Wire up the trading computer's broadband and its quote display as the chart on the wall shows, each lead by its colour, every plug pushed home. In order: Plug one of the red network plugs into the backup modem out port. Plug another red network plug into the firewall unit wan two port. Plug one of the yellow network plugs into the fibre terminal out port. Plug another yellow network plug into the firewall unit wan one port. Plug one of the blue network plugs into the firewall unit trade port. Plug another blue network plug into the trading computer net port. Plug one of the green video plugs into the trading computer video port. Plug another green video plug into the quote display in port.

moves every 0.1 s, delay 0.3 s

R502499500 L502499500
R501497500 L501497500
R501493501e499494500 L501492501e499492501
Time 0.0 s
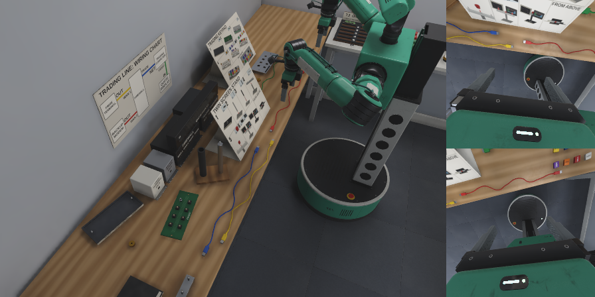C548 R620709616500600500547500588110e650667703 L570727536500600500546499589110e615677456

R502486501e499487501 L502485501e499485501
R502480501e499481500 L502479501e499479501
R502475500e500479499 L502474500e500477501
R502473500e500478499 L501473500e500476502
R502476500e500479500 L501476500e500477501
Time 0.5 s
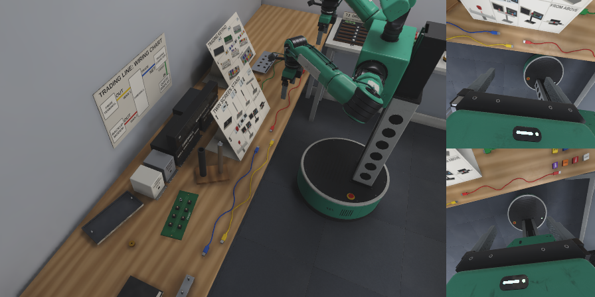C548 R620702616500600500547500588110e650661703 L570720536500600500546499589110e615672456

R501479501e499480500 L502479500e499479501
R501479501e499480500 L502479501e499479501
R502479501e499481500 L502479501e499479501
R502479500e499481500 L502479500e499479501
R502480500e499481500 L502479500e499480500
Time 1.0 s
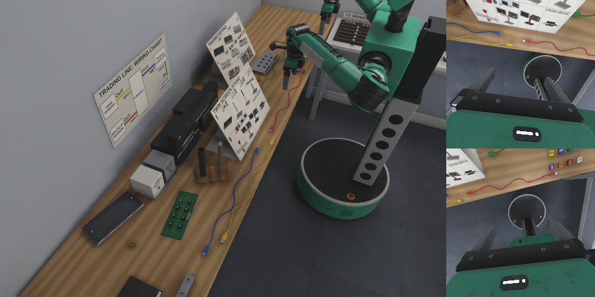C548 R620690616500600500547500588110e650650703 L570708536500600501546499589110e615660456

R502480500e499480500 L501479500e499479501
R502479501e499480500 L501478500e499478501
R502478501e499480500 L502478501e499478501
R502481501e499481500 L502481501e498480501
R501485501e498483501 L502485501e497483500
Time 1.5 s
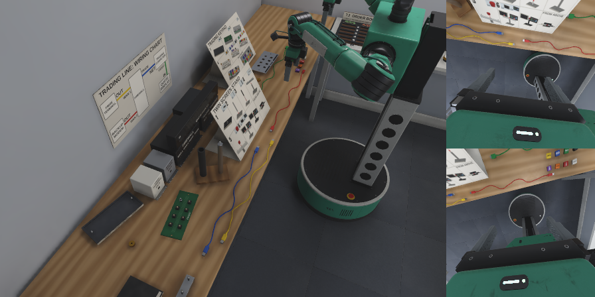C548 R620678616500600500547500588110e650638703 L570696536500600501545499589110e615649456

R501492500e498490501 L501492500e498490500
L501497500
hold
hold
hold
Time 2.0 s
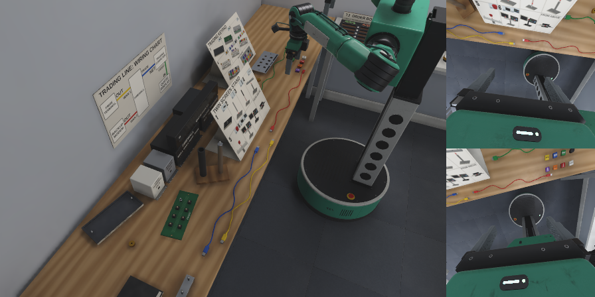C548 R620674616500600500547500588110e649631703 L570692536501600500546499589110e614642455

hold
R502499501
L501499499500499500500
L501500498500498501500
L500502497501497501500
L499503495501496500500
L499504493501495500500e503508494
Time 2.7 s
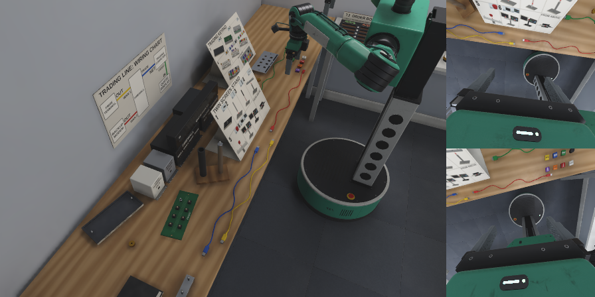C548 R620673616500600500547500588110e650631703 L570692536500600501544499590110e615643455

L499506493502494501500e504511493
L498508493502493501500e503513493
L497509492502492501500
L497511493502492501500
L497513494503491501500
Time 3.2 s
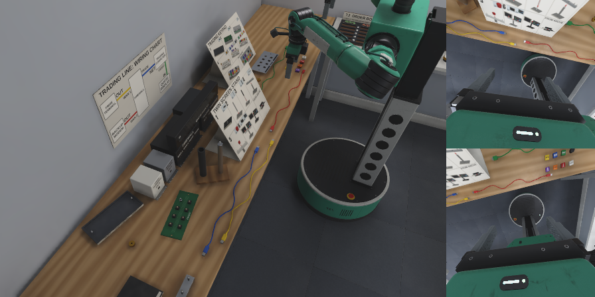C548 R620673616500600500547500588110e650631703 L568695532499600504535497594110e616649452

L497514495503491500500e499524493
L497516497503491500500e496528494
L497517500503491500500e494528496
L497518504503492500500e491528499
L497518507502492500500e488531500
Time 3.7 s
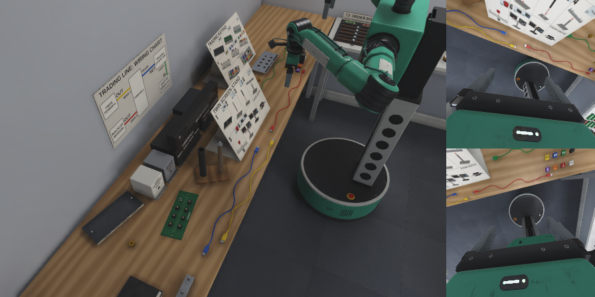C548 R620673616500600500547500588110e650631703 L565703530498600509519492598110e617661447

L496518510502493501500e486531502
L495518514502493501500e483529505
L496517518502494501500e480526508
L496516521502495501500e479526510
Re499500498 L496514524501496502500e477523513
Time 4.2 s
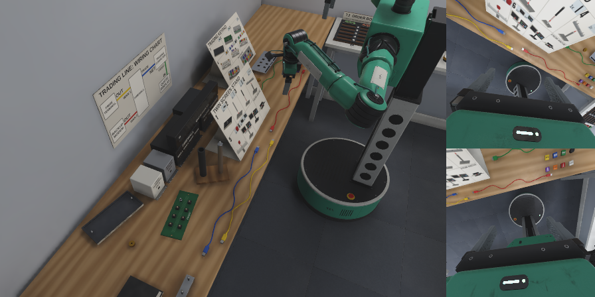C548 R620673616500600500547500588110e650631703 L562714534496599513505487599110e611676448

L496512526501496503500e475518515
L496510531500496504500e471516519
L497508532499497504500e470512521
L497506529499498504500e473504522
L497503529498498505500e473500522
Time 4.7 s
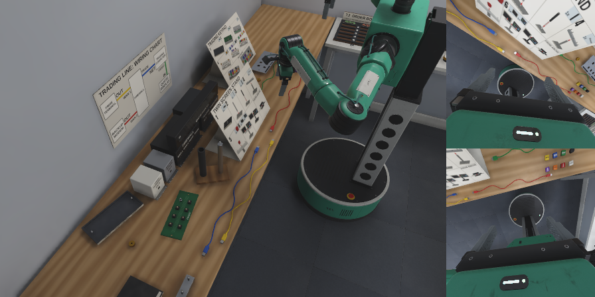C548 R620673616500600500547500588110e650631703 L559721547491599514498486599110e599687455

L498501528498498506500e474496523
L498499527498499507500e476493522
Re499502499 L498498525497499508500e478490522
L498496523497499509500e478487523
Re499501500 L498495521497499509500e482484522
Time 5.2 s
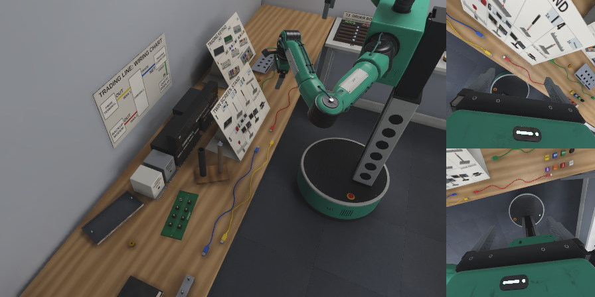C548 R620674616500600500547500588110e650631703 L557723561482598510495489599110e585686467

L497494518497499509500e484480522
L497493516497498509500e486479519
L496492514497498509500e488479518
L496492511497499508500e490482518
L497491509497499508500e492481515
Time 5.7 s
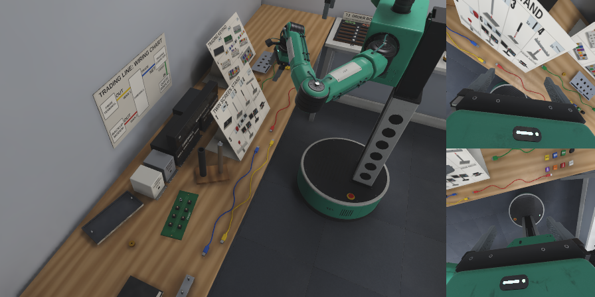C548 R620673616500600500547500588110e650631703 L555721573464593503494495600110e575677479

L497492507498499508500e495479514
L497492506498499508500e496482512
L498492505498499507500e496486512
L498493504498499506500e497487510
L498494503499499505500e498489508
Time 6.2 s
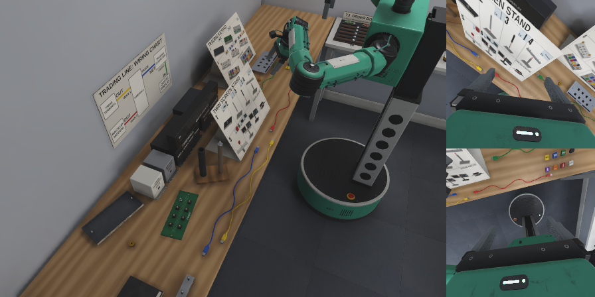C548 R620673616500600500547500588110e650631703 L552717578450587497492498600110e572666486

L499495502499499504500e499490506
L500496501e499494504
Le500497502
L501498500500500501500
hold
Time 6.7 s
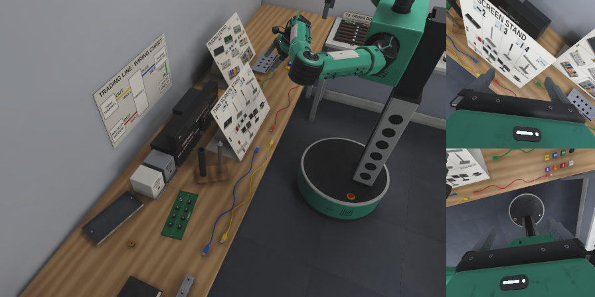C548 R620674616500600500547500588110e650631703 L551715579443582494490500600110e571661490

hold
L501499501
R501500501500500500460
R499502503499502499460
R495504506499505498460 L502500500
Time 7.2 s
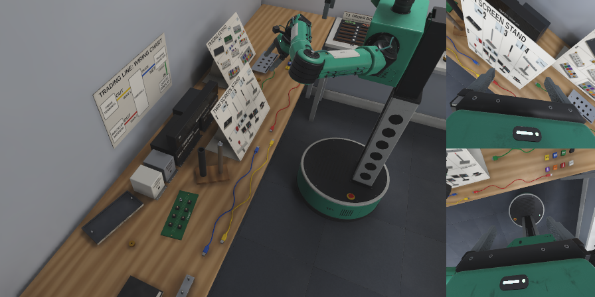C548 R620673616500600500547500588110e650631703 L550714579443582494490500600110e571660490

R489508511498509496462
R484512514497513495500 L502500501
R480514517497515494500 L501500501
R479515518497516494500 L501501501
R479515518497516494500 L502501500
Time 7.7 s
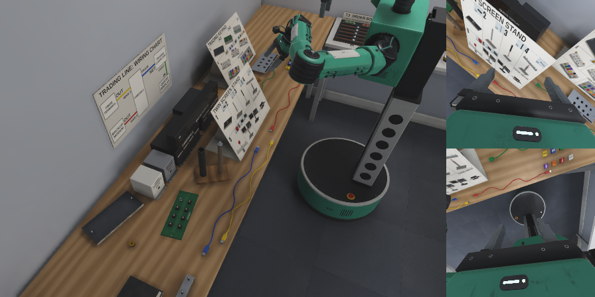C548 R615677620506600497558499582066e649635706 L550715579443582494490500600110e571660490

R479515517497516493500e499514509
R479515518497516493500e499513508 L502500500
R479514518496516494500e499514508 L501501501
R479515518496516494500 L502501501
R478515517497516493500 L502501501
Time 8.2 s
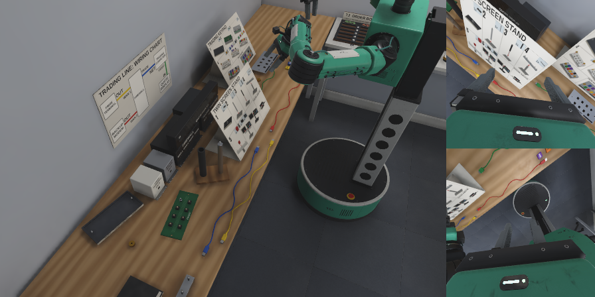C548 R603686630517598487579494561040e648643711 L550716579443582494490500600110e571661490

R478515517497516493500
R478514517497516494500 L501501500
R478514517497516494500
R478514517497516494500 L502500500
R478515517496516494500 L502500500
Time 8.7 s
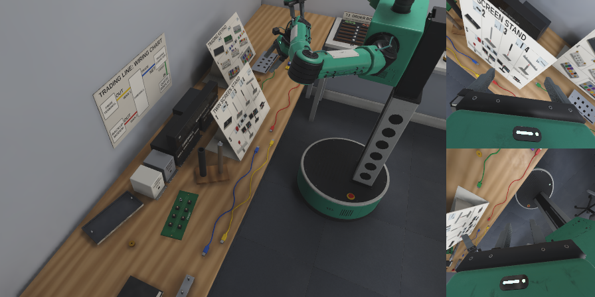C548 R589695640524593474594485532040e647652714 L550717579443582494490500600110e571661490

R478515517496516493500e495513500 L502501500
R478515517497516493500 L502501501
R477514517497516494500 L502501501
R477515517497516494500
R477514517497516493500 L502500500
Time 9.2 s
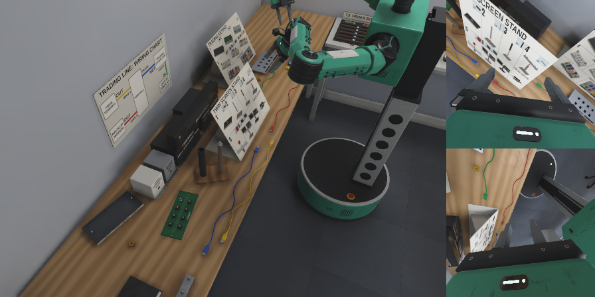C548 R577703649526588461597475507040e645659715 L551718579443582494490500600110e571661490

R477514517497516493500 L501501500
R477514517497516494500 L501501500500499499500
R477515517497516494500 L502501501
R477515518497516494500 L502500501500500500500
R478514516497515494500 L502500500
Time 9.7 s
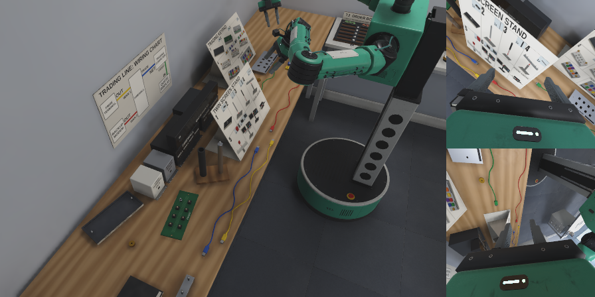C548 R564711658523582448591462481040e641667713 L551719579443582494490500599110e570662491

R480512514497514494500 L502500500
R486509511498511496500
R491505508499507498500 L501500500
R497502504
R500500501500501500500
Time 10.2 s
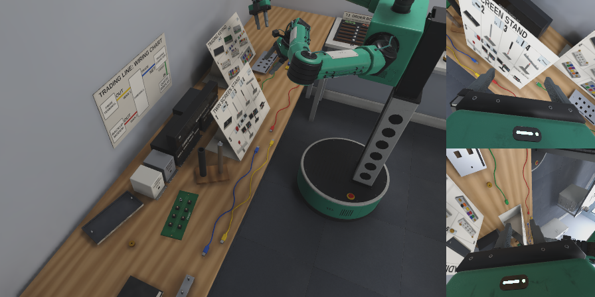C548 R552719667517577438577451460040e636674709 L551719579443582494490500599110e570662491

L502499501
hold
hold
hold
R503498500 L502498500
R504497500 L503498501
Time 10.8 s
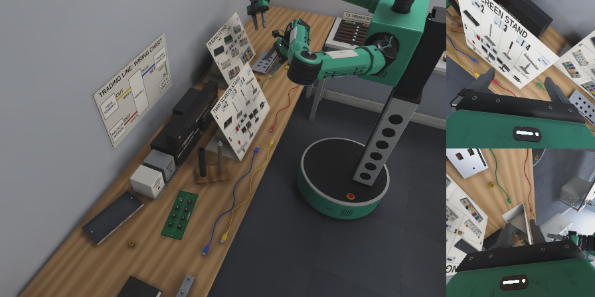C548 R551719667516577438576450459040e636675708 L551719579443582494490500599110e570662491

L503498501
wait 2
L501499500
B500502500
B500508500
B499517501
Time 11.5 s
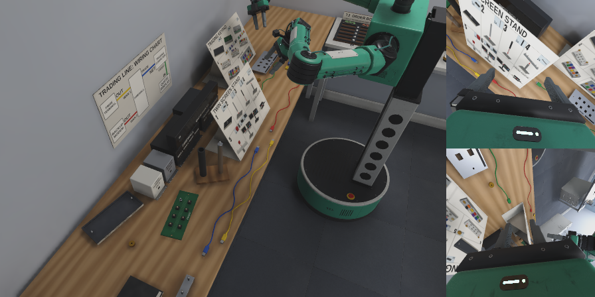C548 R552719667516577438576450459040e636675709 L551719579443582494490500599110e570662491

B499527502
B499537502
B498545502
B497552502
B497558503
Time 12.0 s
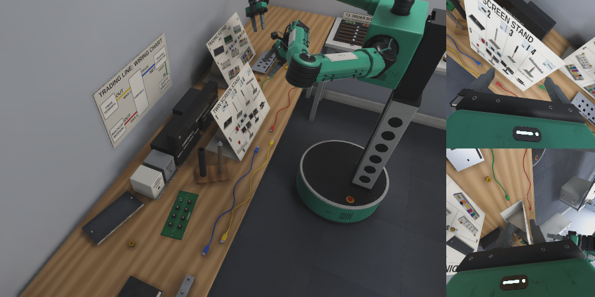C548 R545718655516577438577450459040e631675698 L545719567443582494489500599110e566662480

B498563503
B498565503
B497568504
B497570504
B497568503
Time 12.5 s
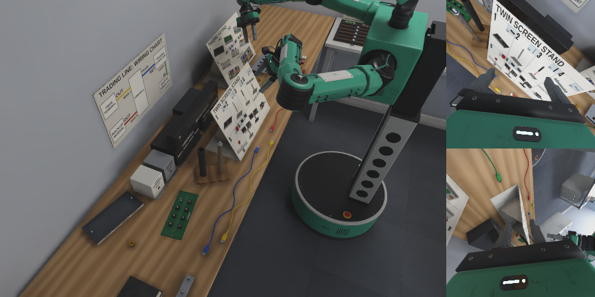C548 R532718626517577438577450460040e616675669 L533719538443582493488500599110e553662450

B497566503
B497561504
B498557504
B498550502
B498543502
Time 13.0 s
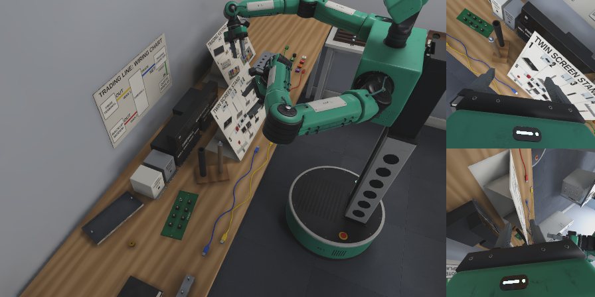C548 R516718591518577439577450461040e600675635 L518719503444582493487500599110e540662415

B499534502
B499525502
B499516501
hold
hold
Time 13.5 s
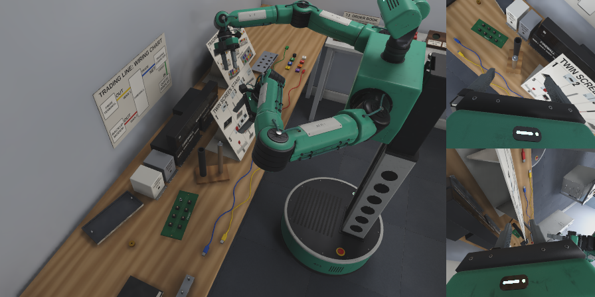C548 R507719569519577439578450461040e590675615 L509719481444582492486500599110e532662395

R502500501 L502500502 B500500500
R502505497 L501506499
R502512491 L499514495
R503519489500499500500 L499525494
R503523490 L499535496500499500500
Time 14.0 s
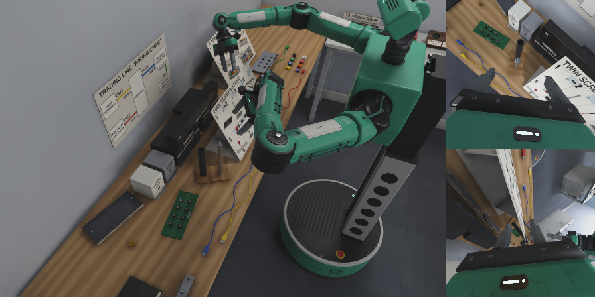C548 R507720568519577438578450461040e590675613 L509721481444582492486500599110e531663393

R504520491 L499543495e496518501
R503512494 L498546495e496518502
R503505498 L499546494500499500500e495519505
L499547495
L499547496
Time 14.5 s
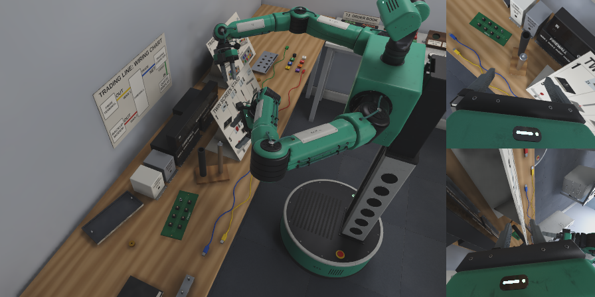C548 R507730563519577439578450462040e589680613 L508740478444582491485500599110e530671393

R501499500 L500548498
Re497503496 L500548500500499501500e492522515
L501548503e491522518
L502544506500500500500e492523518
L503539507e493522519
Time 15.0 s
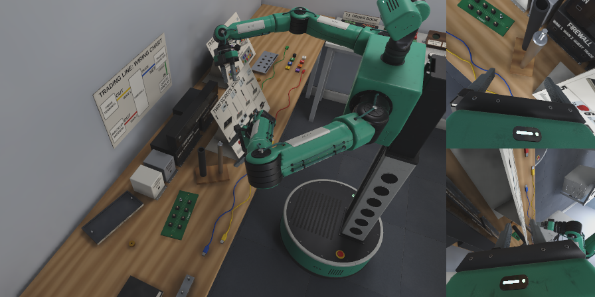C548 R507730563519577439578450462040e589681613 L506767476443582490484500599110e527684397

L502529506e495517514
L502517505e496509511
L502508502
hold
hold
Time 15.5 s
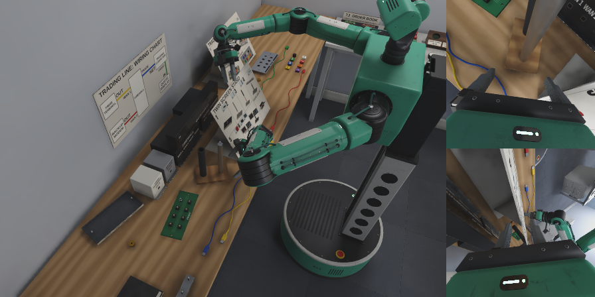C548 R507730563519577439578450462040e589681613 L506786479443582490484500599110e524693405

hold
R503503498500499500500 L497501500
R504506494 L491504499500501500500
R505510490500499500500 L486507499
R506512488 L483510498501501500500
R506513489500499500500 L485512498501501500500
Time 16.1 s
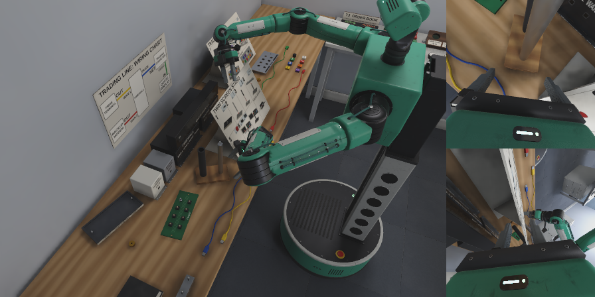C548 R508731562520577439578450463040e589682613 L504787479443582491484500599110e524694405

R506511491 L489512498
R505508493 L493509499
R503505495 L496506500
R502502498 L498503500e498499505
hold
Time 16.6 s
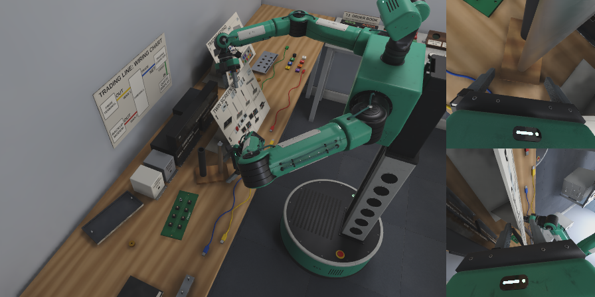C548 R510738556521577439579450464040e589685613 L497794478443582492485500599110e524696405

hold
R502500500500500500460 L501499500500500500460
L501499500500500500460
L501499500500500500460
L501499501500501500460
